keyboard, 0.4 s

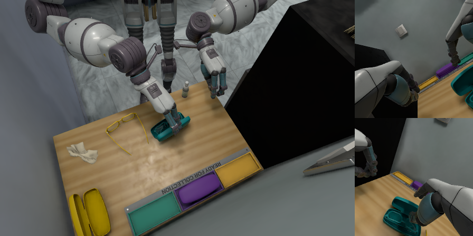R 1 630 313, 16 99 -4, 57 -13 -81, 62, tips 22 45 153, 29 124 155, 6 131 154. L 183 608 403, 24 82 -51, -36 57 74, 0, tips 21 -50 153, 34 -63 155, 9 -63 154. Base. Camera 743, 6 90 43, 100 -6 0

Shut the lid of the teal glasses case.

R> d4 f3 w3 k3 j3
